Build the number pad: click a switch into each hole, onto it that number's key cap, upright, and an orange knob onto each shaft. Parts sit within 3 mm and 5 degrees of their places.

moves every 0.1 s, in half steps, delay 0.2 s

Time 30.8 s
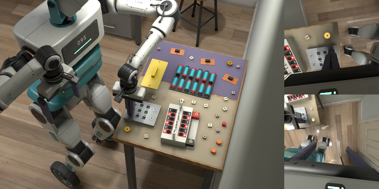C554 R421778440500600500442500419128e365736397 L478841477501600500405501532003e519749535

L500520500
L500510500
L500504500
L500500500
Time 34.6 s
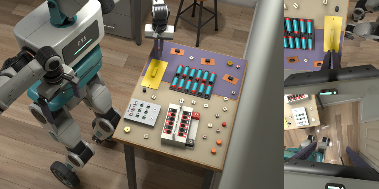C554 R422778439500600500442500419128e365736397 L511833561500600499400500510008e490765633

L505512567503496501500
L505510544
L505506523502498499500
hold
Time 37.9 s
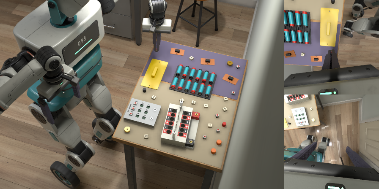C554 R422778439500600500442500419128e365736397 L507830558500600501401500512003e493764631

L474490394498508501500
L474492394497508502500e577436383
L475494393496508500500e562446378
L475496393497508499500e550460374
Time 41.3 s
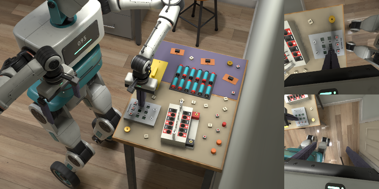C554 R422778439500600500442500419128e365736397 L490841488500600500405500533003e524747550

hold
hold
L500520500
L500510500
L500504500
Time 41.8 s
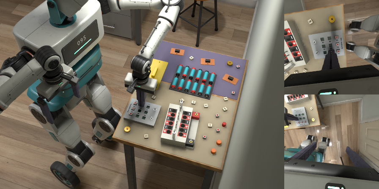C554 R421778440500600500442500419128e365736397 L490841488500600500405500533003e524748550

L500498500
hold
hold
L500498500499500498510
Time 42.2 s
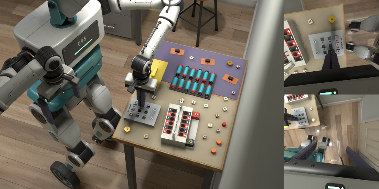C554 R422778439500600500442500419128e365736397 L490841488500600500405500533003e524748550

L500498500499500498506
L500498500500500500500
hold
hold
hold
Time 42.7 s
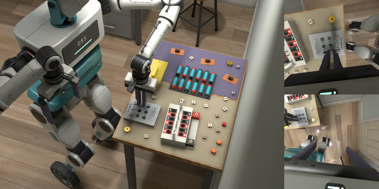C554 R422778439500600500442500419128e365736397 L490841488500600500406500533008e524747550

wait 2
L500478500
L503458501
L517450501500498500500
L533450504500496500500
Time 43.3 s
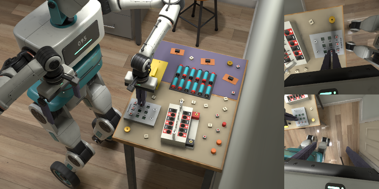C554 R422778439500600500442500419128e365736397 L490836488500600500405500533008e524745552

L551452504500494500500e500476535
L567456506500494500500e500482535
L574464507501494502500e502492534
L574474507500494500500e501496529
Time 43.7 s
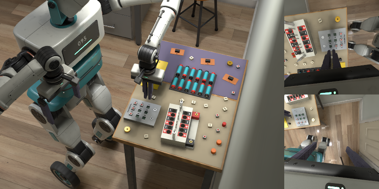C554 R422778439500600500442500419128e365736397 L501826489500600500404500529008e524741559

L565488507502494499500
L552498506
L533506504500498500500
L515508502499498498500
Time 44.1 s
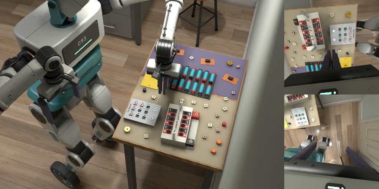C554 R422778439500600500442500419128e365736397 L515822491500600500403499525008e524741564

L504506500
hold
hold
hold
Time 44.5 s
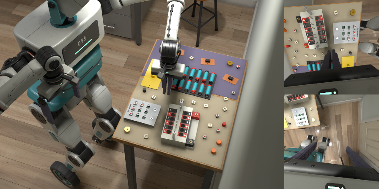C554 R422778439500600500442500419128e365736397 L517823491500600500403500524008e524742564

B500500499
B500500490
B500500474
B500500457
R497500499 L499500498 B500500445
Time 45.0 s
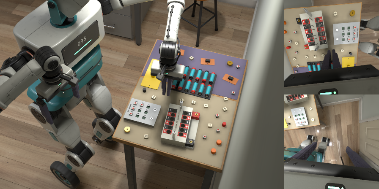C554 R419778439500600500439500421128e360736399 L516823487500600500404500528008e526742560

R497500499 L499500498 B500500438
L499500498 B500500437
B500500443
B500500455
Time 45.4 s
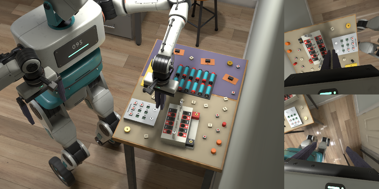C554 R402778437500600500425500433128e338736409 L507823467500600500411500545008e530742537

B500500470
B500500488
R503500501 L504500502
hold
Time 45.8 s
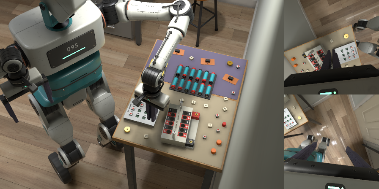C554 R394778438500600500419500441128e326736416 L500823457500600500416500554008e530742524

hold
hold
L533486492500498500500
L569472486500494500500
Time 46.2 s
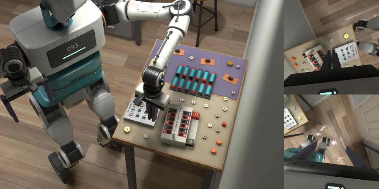C554 R394778438500600500419500441128e327736415 L501823458500600500415500553008e531742525

L589470481500492500500
L597478479500492500500
L601488478500492500500
L604498479500492500500e497506488
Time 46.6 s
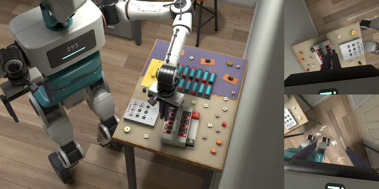C554 R394778438500600500419500441128e327736416 L519817454500600500413500549008e531742527

L603512477499492498500
L599528478499492498500
L588550479501492497500
L577566481501492497500
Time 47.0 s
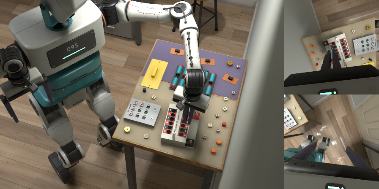C554 R394778438500600500419500441128e327736416 L542820449499600500410499543008e531746523

L557566486499492498500
L534558491498494497500
L517540494
L510522497499498498500
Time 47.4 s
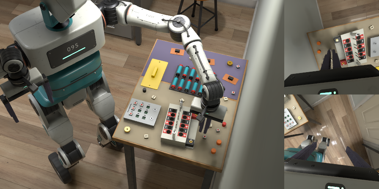C554 R394778438500600500419500441128e327736416 L555833446499600500408499538008e529755516

L503510498
L500504500
hold
hold
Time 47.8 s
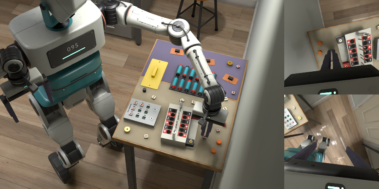C554 R394778438500600500419500441128e327736416 L556836446500600500407500537008e528757515

L505522511e504502507
L508542521
L507542515
L503530505
L500518500
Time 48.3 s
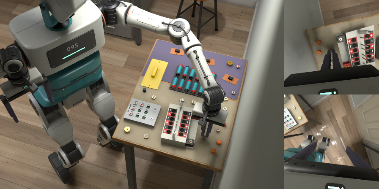C554 R394778438500600500419500441128e327736416 L557842449500600500407500537008e529759517

hold
L499502498
hold
hold
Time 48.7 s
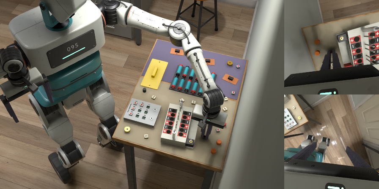C554 R394778438500600500419500441128e327736416 L557845449500600500407500537008e529761517

hold
L500500500500500500492
hold
hold
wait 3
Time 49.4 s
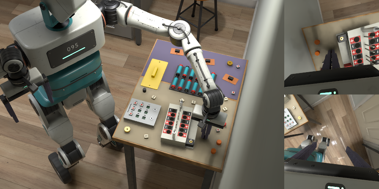C554 R394778438500600500419500441128e327736416 L557845449500600500407500537003e529761517

hold
hold
L500480500
L500456500
L495436503
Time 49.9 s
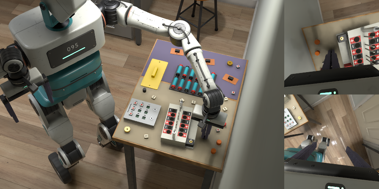C554 R394778438500600500419500441128e327736416 L557844449500600500407500537003e530760517

L490428506e505460516
L475420513501498502500e506450525
L458420519
L441432526
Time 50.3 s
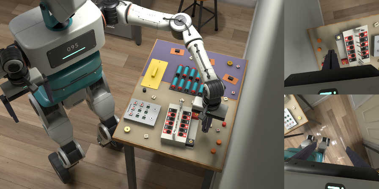C554 R394778438500600500419500441128e327736416 L554828450500600500407500537003e531751521

L429446534501498502500
L421464539
L414478540501498502500e506476545
L411490542e504480537
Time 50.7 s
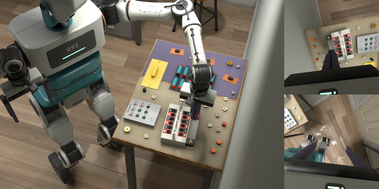C554 R394778438500600500419500441128e327736416 L539816457500600500407501536003e533744532

L410498540e503488528
L410508540501498502500
L410514540
L413522541
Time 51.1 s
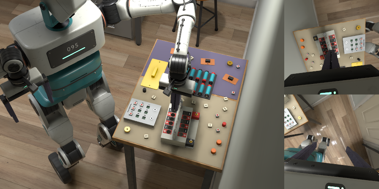C554 R394778438500600500419500441128e327736416 L520815466501600500406501535003e534740540

L414528540501498502500
L416534539e500502496
L421538536e497500488
L434538530e498502485
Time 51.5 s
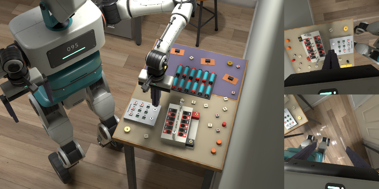C554 R394778438500600500419500441128e327736416 L501821475501600500406501533003e534741541

L451534523501498502500
L469526514
L482518509
L489512505
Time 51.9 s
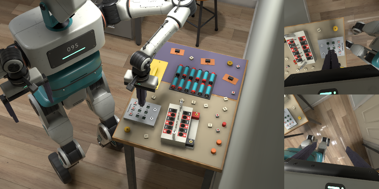C554 R394778438500600500419500441128e327736416 L489828480501600500405501532003e534742537

hold
L498504501
hold
hold
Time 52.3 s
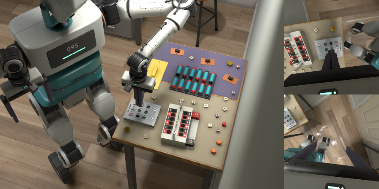C554 R394778438500600500419500441128e327736416 L488830481500600500405500532003e534743537

hold
L498518501
L498538501
L500540500
L500530500
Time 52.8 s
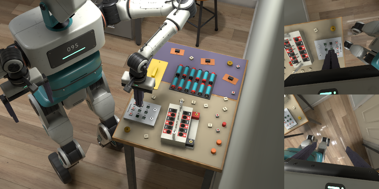C554 R394778438500600500419500441128e327736416 L488833481500600500405500532003e534745535

L500522500
L500516500
L500512500
L500510500
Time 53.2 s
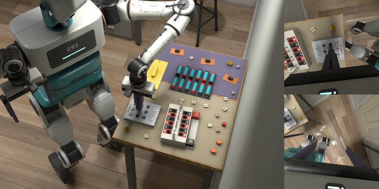C554 R394778438500600500419500441128e327736416 L488839481500600500405500532003e534748534

L500506500
hold
hold
hold
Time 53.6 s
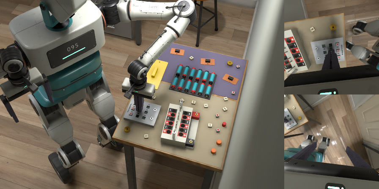C554 R394778438500600500419500441128e327736416 L488841481500600500405500532003e534748534

L500506500
L500512500
L500522500
L500528500
L498530501
hold
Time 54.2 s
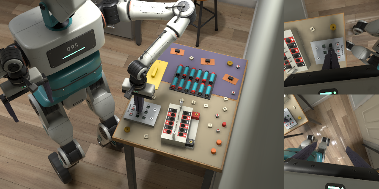C554 R394778438500600500419500441128e327736416 L488841481501600500405501532003e535749534

hold
hold
L500518500
L500508500e501498502
L500502500e502494503
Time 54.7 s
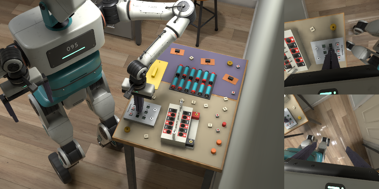C554 R394778438500600500419500441128e327736416 L488841481501600500405501532003e534749534

L500498500e502496503
Le501500502
hold
hold
